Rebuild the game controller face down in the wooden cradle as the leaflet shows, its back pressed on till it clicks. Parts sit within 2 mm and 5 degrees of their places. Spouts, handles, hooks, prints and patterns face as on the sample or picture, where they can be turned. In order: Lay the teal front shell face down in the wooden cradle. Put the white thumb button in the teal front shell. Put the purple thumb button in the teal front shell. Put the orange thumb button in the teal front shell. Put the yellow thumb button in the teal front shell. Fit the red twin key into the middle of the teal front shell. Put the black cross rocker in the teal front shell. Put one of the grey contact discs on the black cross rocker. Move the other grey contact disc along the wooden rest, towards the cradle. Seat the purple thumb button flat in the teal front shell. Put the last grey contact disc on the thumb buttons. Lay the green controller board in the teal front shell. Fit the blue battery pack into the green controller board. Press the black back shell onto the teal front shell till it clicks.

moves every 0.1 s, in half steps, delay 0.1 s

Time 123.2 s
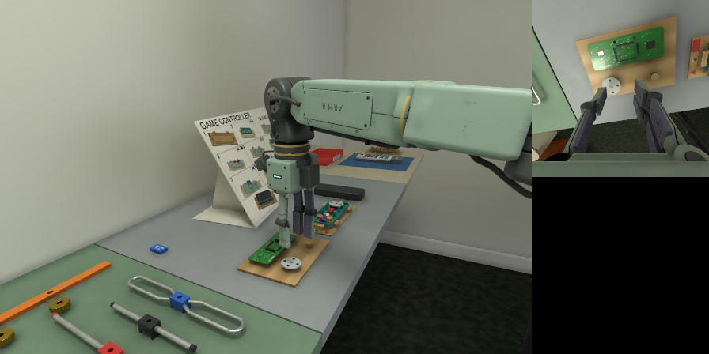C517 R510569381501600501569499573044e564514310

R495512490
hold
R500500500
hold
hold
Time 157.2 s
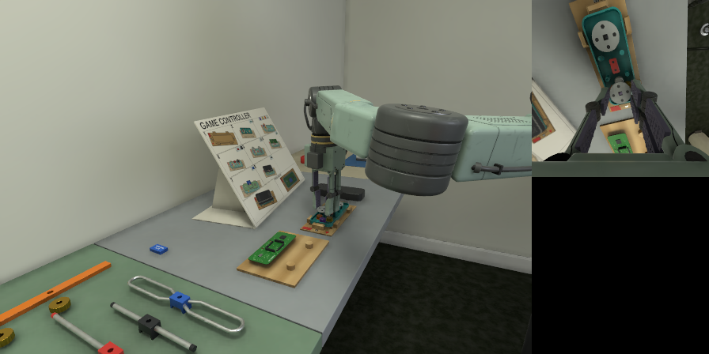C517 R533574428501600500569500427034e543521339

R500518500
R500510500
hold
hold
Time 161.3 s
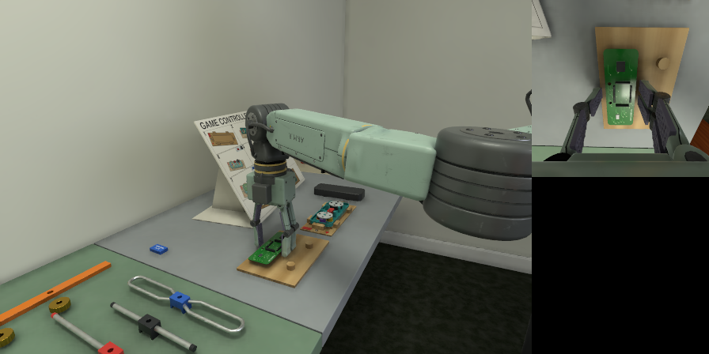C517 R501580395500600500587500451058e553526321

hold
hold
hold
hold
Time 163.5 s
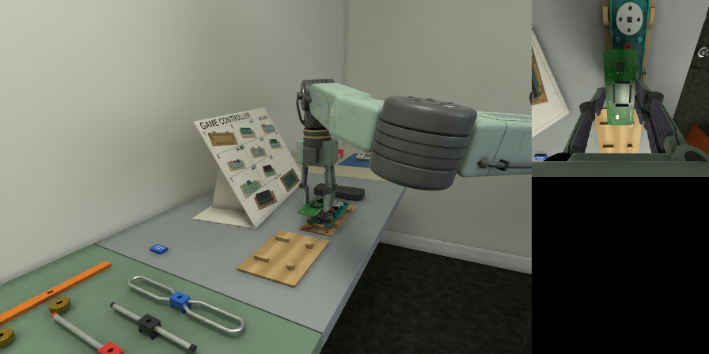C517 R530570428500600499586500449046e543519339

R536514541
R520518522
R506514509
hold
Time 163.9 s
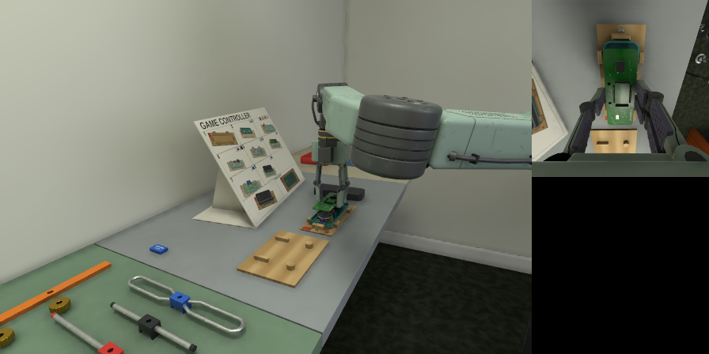C517 R539573437500600499586500449046e540519347

hold
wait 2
R499508497
R499516497
R501518498
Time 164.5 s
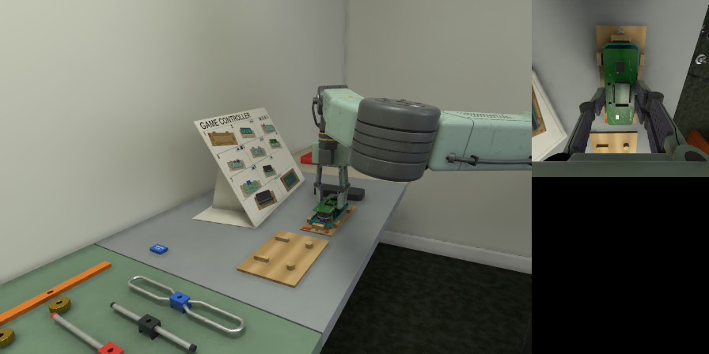C517 R539574437500600500586500449046e540520347

R500514500
R500508500
hold
hold
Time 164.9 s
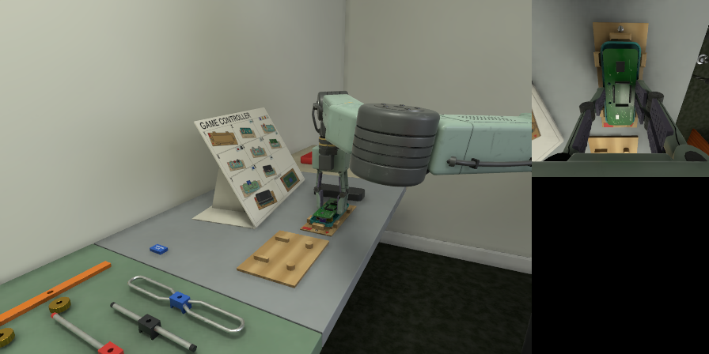C517 R539577437500600500586500449046e540521347

R500500500500500500510
R500500500500500500508
hold
hold
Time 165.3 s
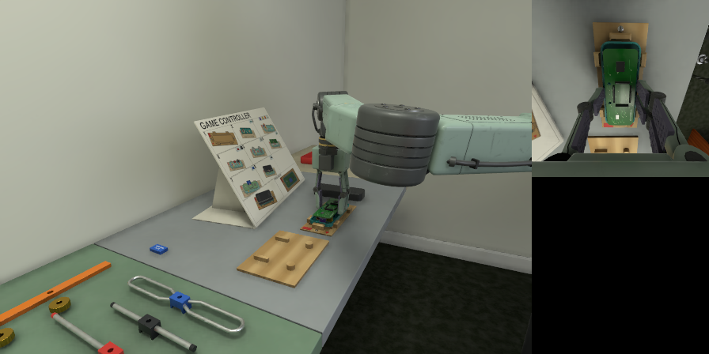C517 R539577437500600500586500449054e540521347

hold
hold
R498484496
R490468489
R472464466500494500500
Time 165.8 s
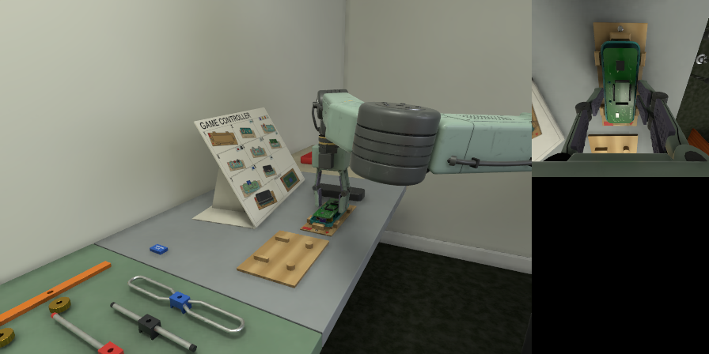C517 R539575437500600500586500449054e540521347

R453474443500484500500
R437486423500472500500
R427492410500462500500
R421498404500450500500
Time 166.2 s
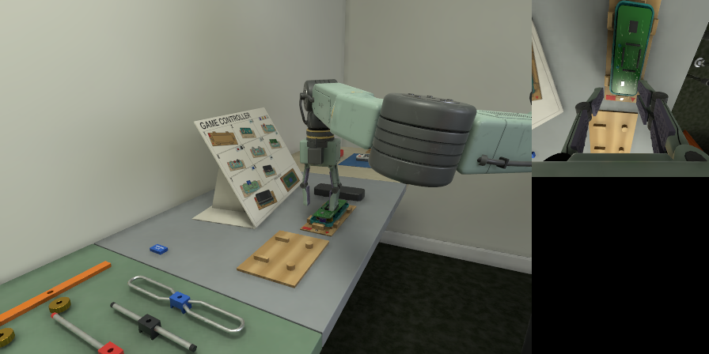C517 R528570424500600500592500461054e544518338

R421500404500442500500e534508438
R421500404499434502500
R423500405499430502500
R423500405497426501500
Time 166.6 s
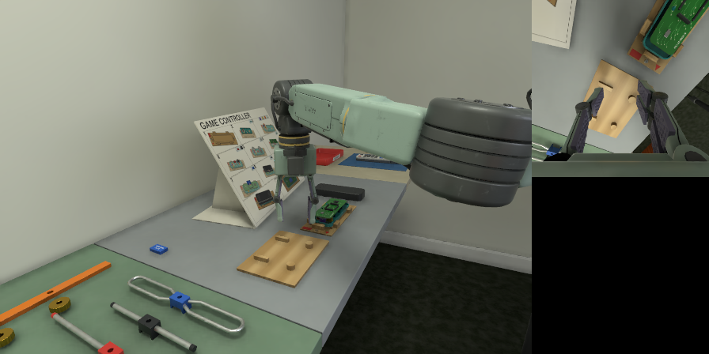C517 R512570404500600500600500503054e551519325

R423500405500424500500
R421500404499420502500
R423500405499422502500
R421500404499424502500
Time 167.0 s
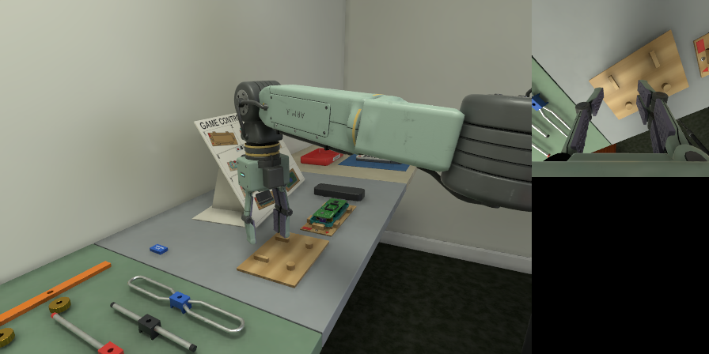C517 R496570385500600500583500555054e555518318

R423500405499428502500
R422498402499430502500
R423498405499436502500
R420500406499444502500
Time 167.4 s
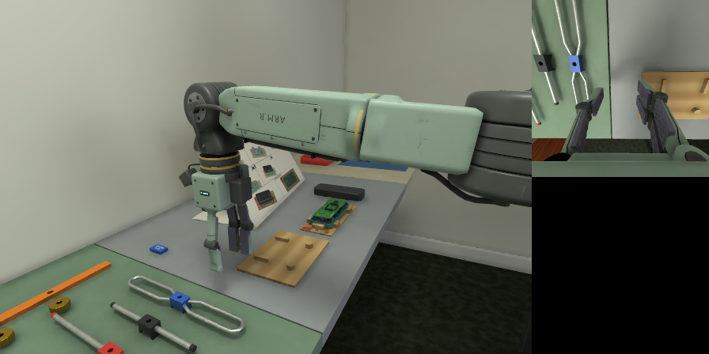C517 R480570365501600500546499589054e556517318

R421502407499452502500
R432504420499468502500
R445506433499478502500
R463510458499490502500
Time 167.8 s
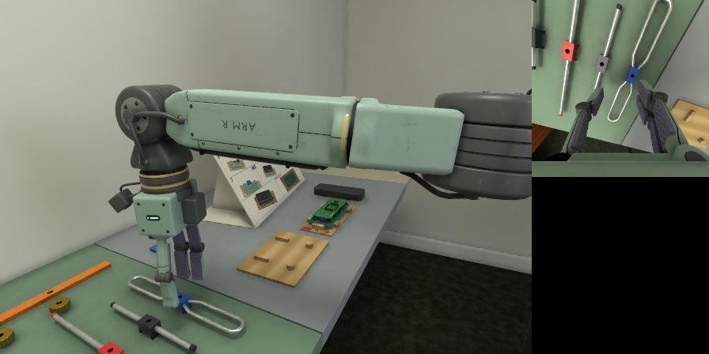C517 R465570347501600501517499599054e552517323

R477512476497496501500
R488510493
hold
hold
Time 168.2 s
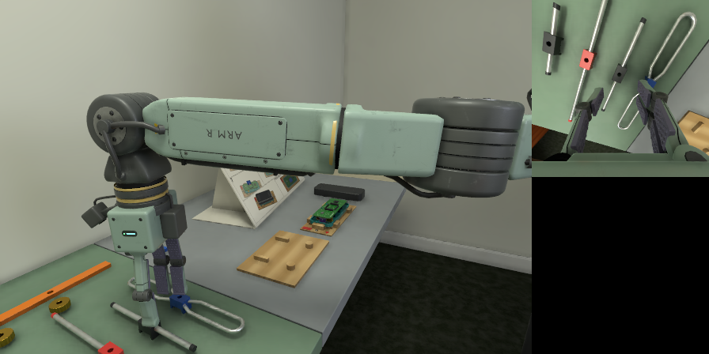C517 R461572342501600500513500599054e549518328

hold
R500500500
hold
B501502497
B504507489
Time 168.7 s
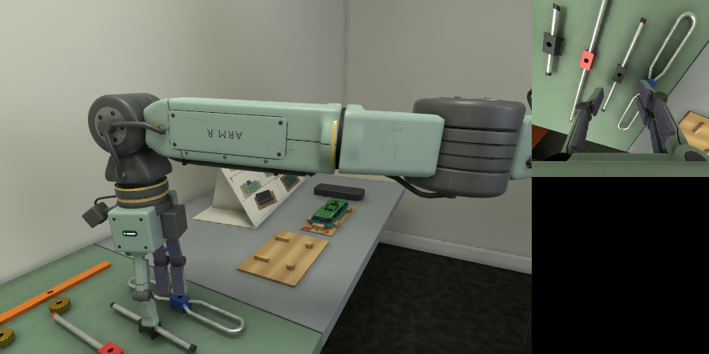C517 R461572342500600500513500599054e549518327

B508515478
B512523467
B515529457
B518534447
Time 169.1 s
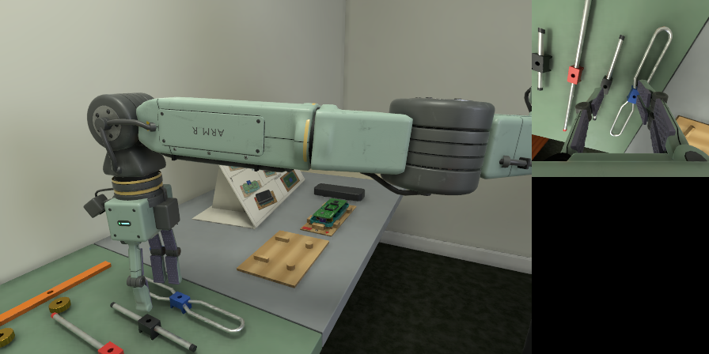C517 R455572351500600500520500598054e544518330

B521538442
B522540440
B522539440
B521537442
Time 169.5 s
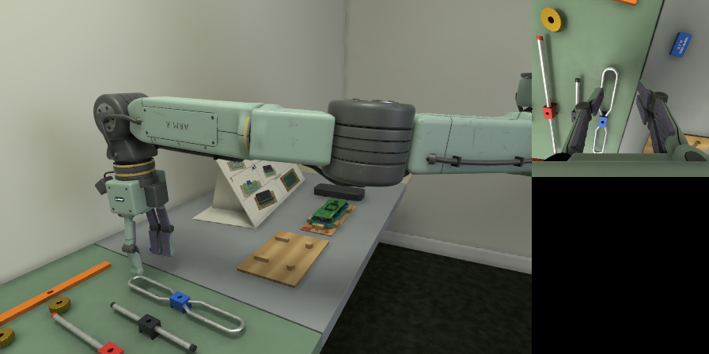C517 R445572375500600500536500593054e529518339

B520535445
B517531452
B513525462
B509518474
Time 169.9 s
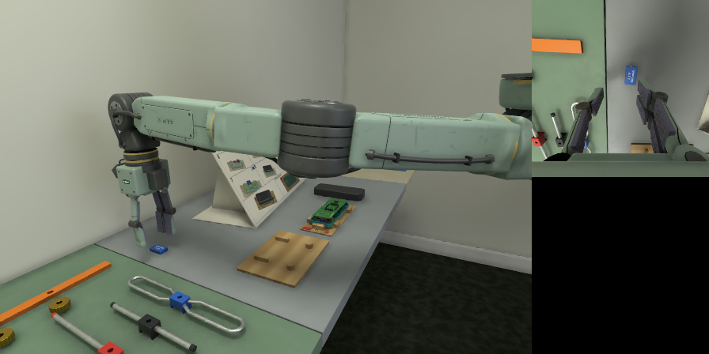C517 R439572398500600499550500587054e516518350

B505510485
hold
hold
hold
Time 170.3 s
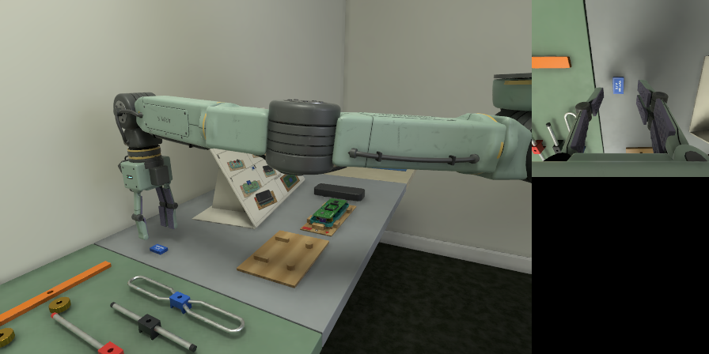C517 R438572403500600499553500585054e512518354

hold
hold
R500500500500500500478
hold
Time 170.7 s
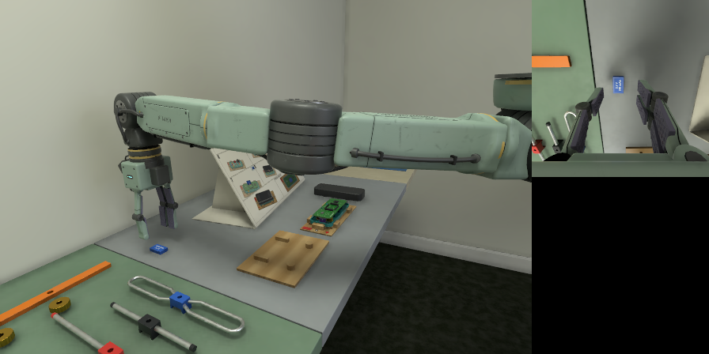C517 R438572403500600499553500585054e513518354

hold
hold
hold
hold
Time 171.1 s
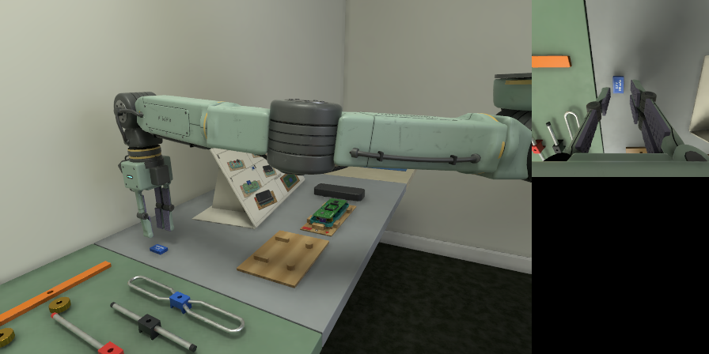C517 R438572403500600499553500585032e513518354

R499514497
R500536493
R501550491
R501546494502500501500
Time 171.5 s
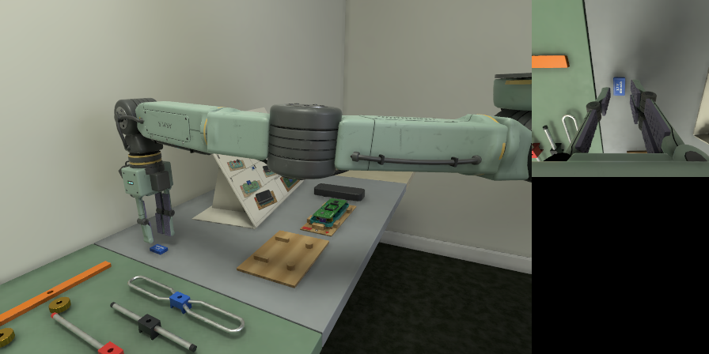C517 R438577402500600499553500585032e513520353

R501528498
R500512500
hold
hold
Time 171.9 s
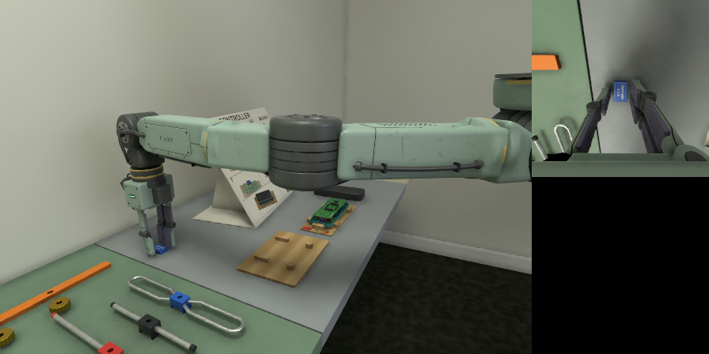C517 R438582402500600500553500585032e513523351

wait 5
R502500501500500500485
hold
R500500500
hold
hold
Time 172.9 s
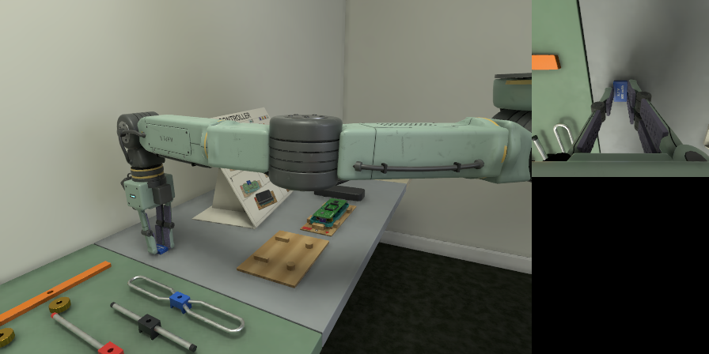C517 R438582402500600500553500585022e513523351

hold
R500500500500500500494
hold
hold
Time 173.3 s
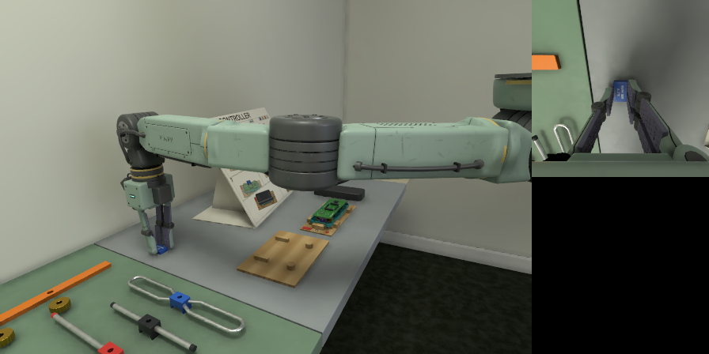C517 R438582402500600500553500585021e513523351

hold
R500474500
R507448500
R532432501500504500500
R562434503500512500500
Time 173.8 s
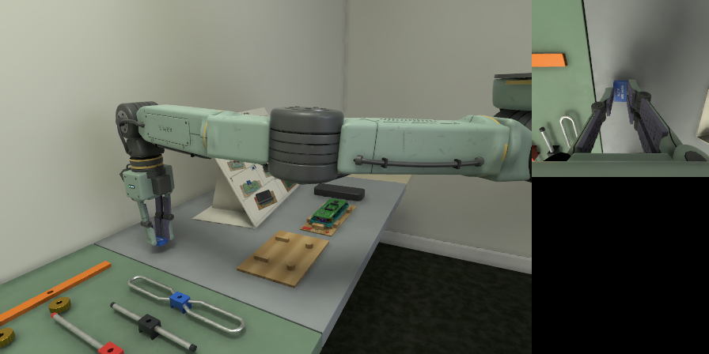C517 R439575402500600500553500585021e513521351

R592444503500524500500
R613454504499534497500
R624464504499546497500
R625470507500552496500
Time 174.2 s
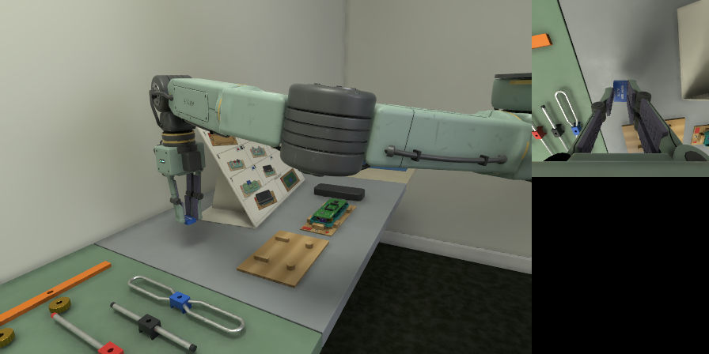C517 R458564403499600500568501574021e517514337

R629478512500560496500
R627484520499566497500
R625490530499570497500
R623498541499570497500e499510497
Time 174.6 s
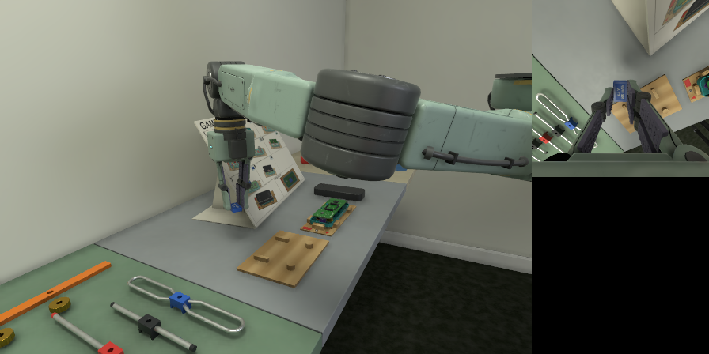C517 R484560406499600500592501538021e522512325

R618508552499570497500
R615514562499570497500
R610518569499566497500
R608522572501562498500
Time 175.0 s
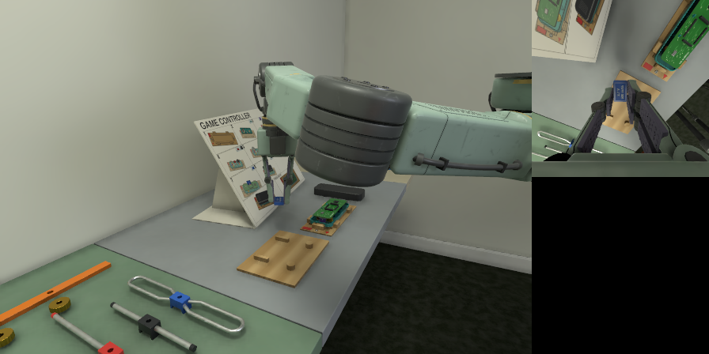C517 R508561416499600499600501491021e521513327

R608524572501554498500
R603524569501546498500
R595524563501536498500
R579524554501524498500
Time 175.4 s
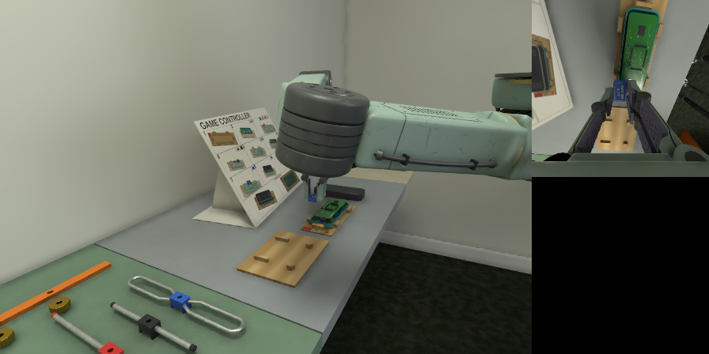C517 R530566430499600500589501455021e516515340

R553522535501512498500
R530520521
R512514507
R503506502
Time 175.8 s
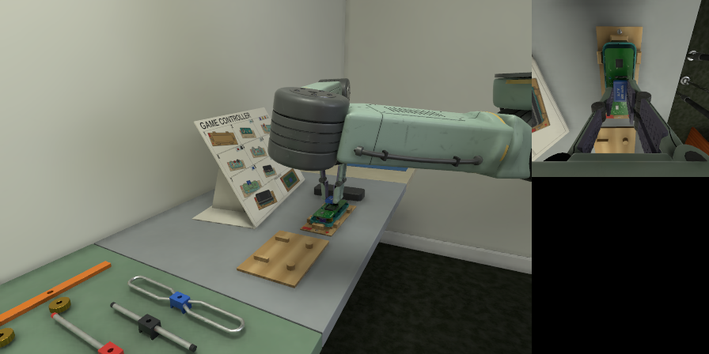C517 R539570437500600500586500448021e513516350

hold
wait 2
R499506497
R498512496
R498516496
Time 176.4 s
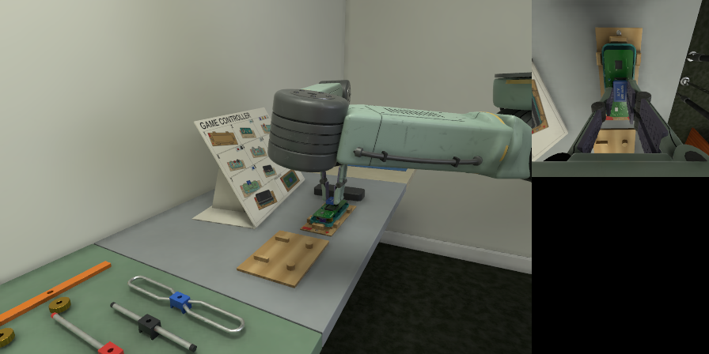C517 R540571437500600500586500449021e513516350

R499514497
R500508500
hold
hold
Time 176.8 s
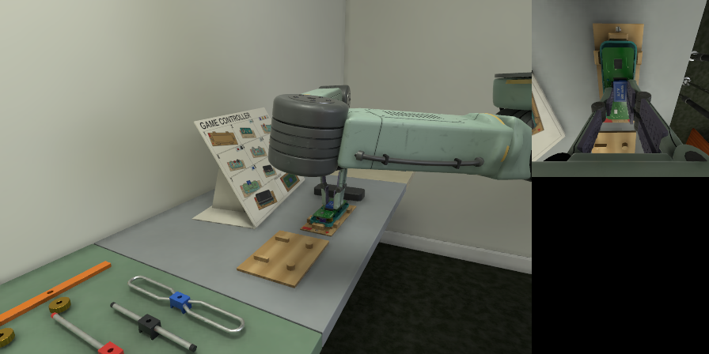C517 R539573436500600500586500449021e513517350

R500502500500500500510
R500502500500500500506
hold
hold
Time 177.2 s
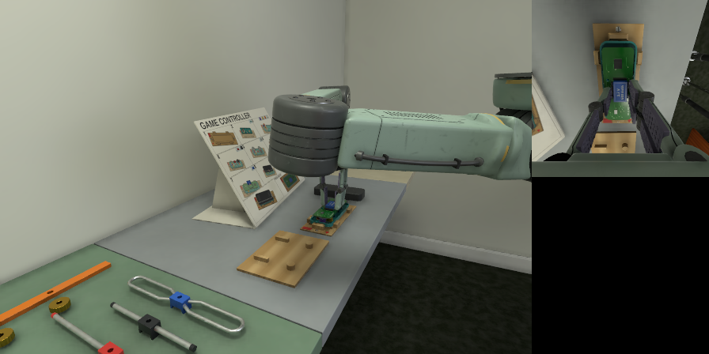C517 R539574436500600500586500449027e513518350

R500496500
R500490500
R500488500
hold
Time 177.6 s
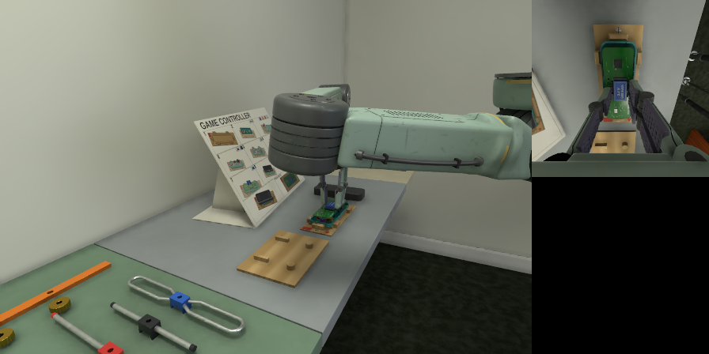C517 R539572436500600500586500449027e513517350

hold
hold
R500500500500500500485
hold
hold
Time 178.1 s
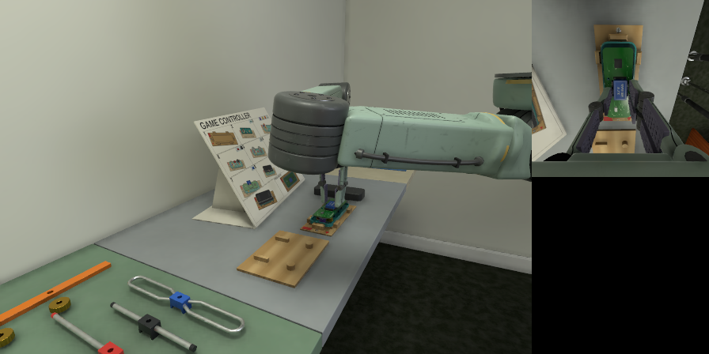C517 R539572436500600500586500449026e513517350

hold
hold
hold
R502502501
R501506503e499510506
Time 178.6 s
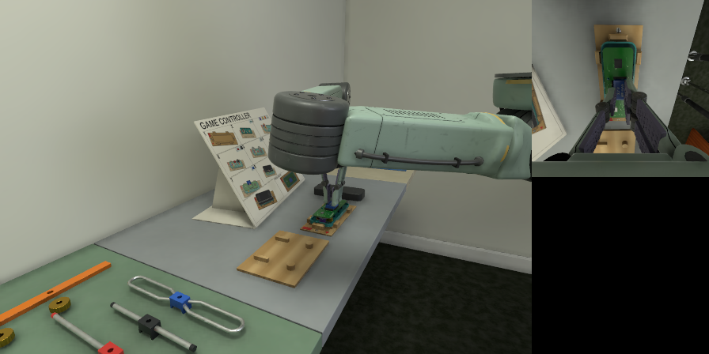C517 R539572436500600500586500449012e513517350

R502510504
R501512503
R500512500
R500516500
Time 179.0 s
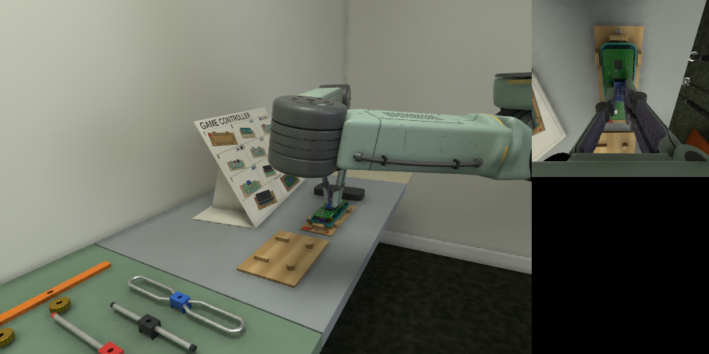C517 R540573437500600500586500449012e513518351

R500514500
hold
hold
R503496507498502499540
R507482519498508499540
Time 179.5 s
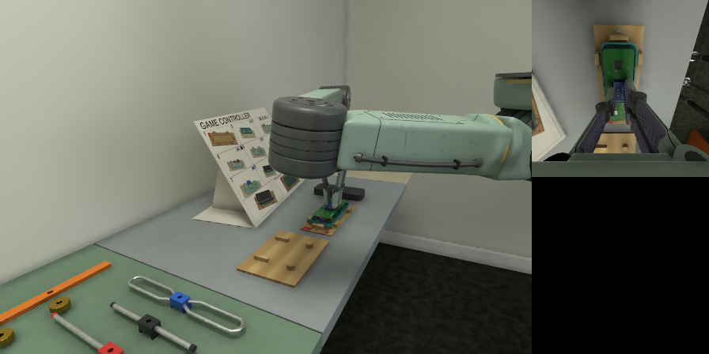C517 R540574437500600500586500449012e513518351

R516472546500532500540
R524474567500560500540
R525482577500582500540
R523488573500592500537
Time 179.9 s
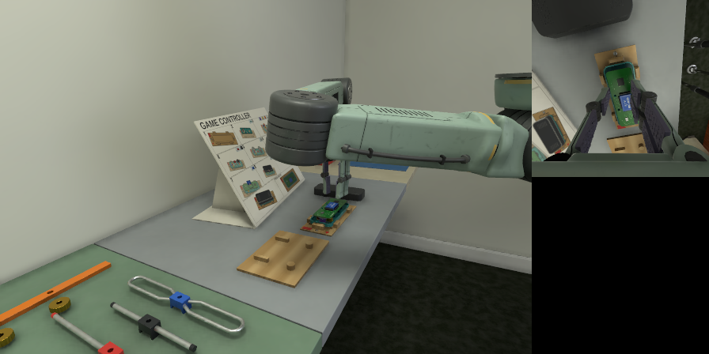C517 R543569447500600499568499426037e512517360

R522490568502596501500
R521492565502596501500
R521494565500596500500
R523496566500592500500
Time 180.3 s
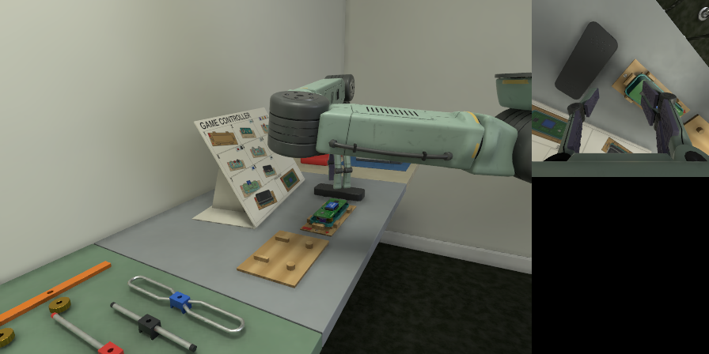C517 R548567461500600500507500400070e513517377

R526498572501586498500
R525500570501570498500
R518506554502544501500
R510512532502520501500
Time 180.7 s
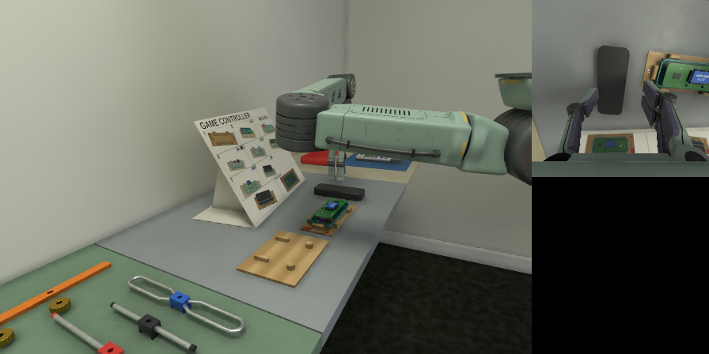C517 R553567475500600499453499412070e516519392

R504510512
R501506503
R500502500
hold
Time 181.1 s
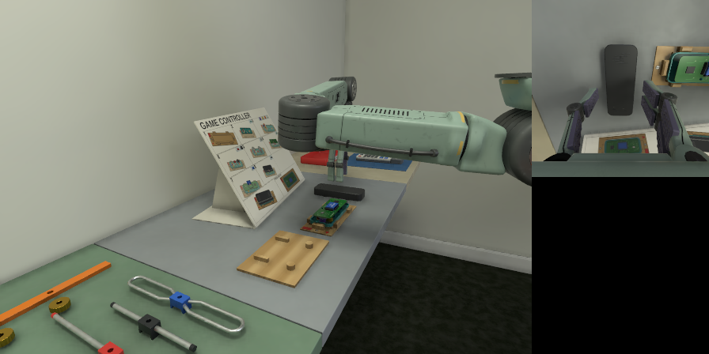C517 R554569478500600500449500414070e517519396

hold
R499518502e498516499
R497538501500502500500e499526502
R499552502
R499548502
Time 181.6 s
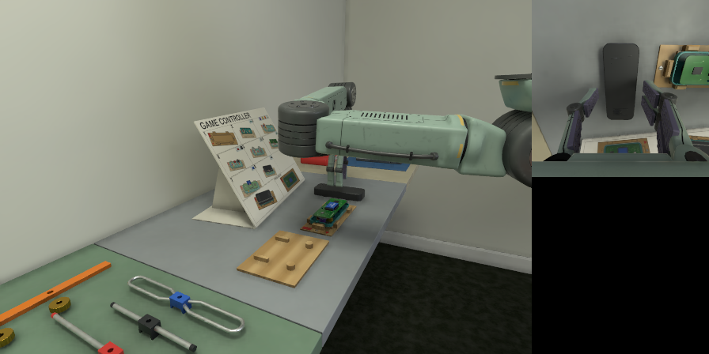C517 R553574478500600500449500414070e517522396

R500538500
R500526500
R500512500
R500504500
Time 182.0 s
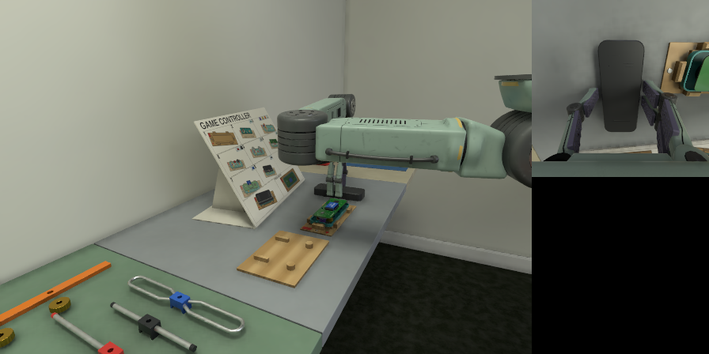C517 R553580478500600500449500414070e517526396

hold
hold
R500500500500500500478
hold
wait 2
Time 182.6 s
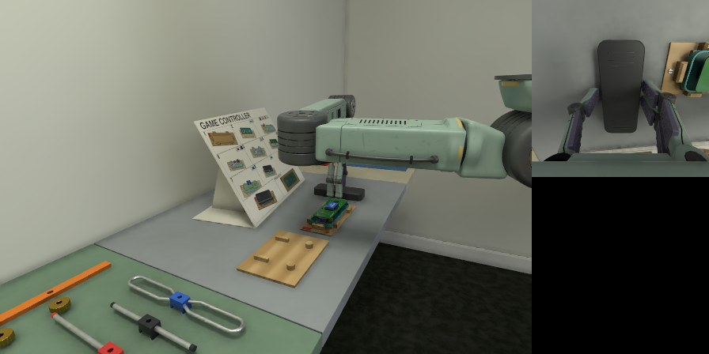C517 R553581478500600500449500414066e517526396

hold
hold
hold
hold
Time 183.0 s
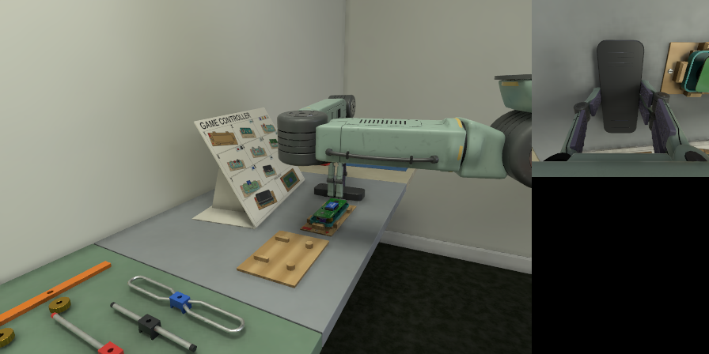C517 R553581478500600500449500414057e517526396

hold
hold
R500476500
R499452494
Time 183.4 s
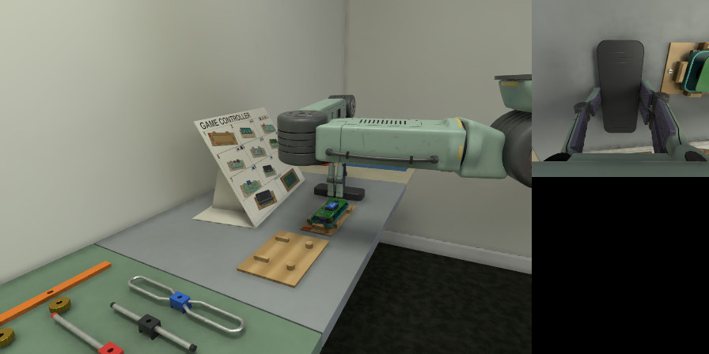C517 R553581478500600500449500414057e517526396

R491440476
R483446452
R472460424
R468476407500496500500
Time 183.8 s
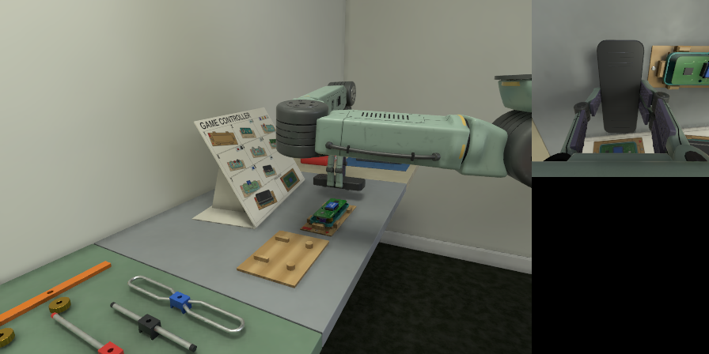C517 R552570473500600500449500414057e515521391

R470488411500472500500
R476494429498446499500e490502428
R482498449498424499500
R486500458498412499500
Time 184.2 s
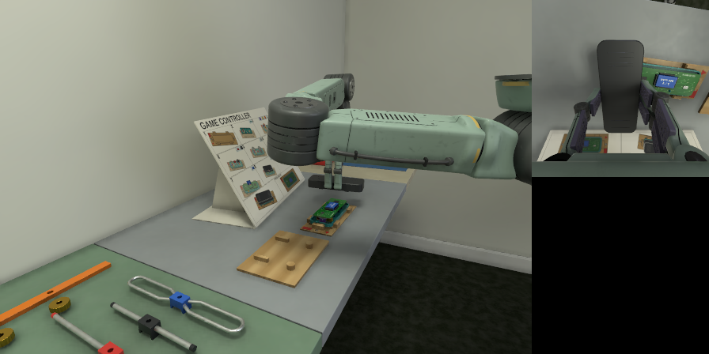C517 R546567456500600501465501406057e512520373

R489502465498410499500
R488500467500410500500
R488500467500408500500
R489500465500408500500
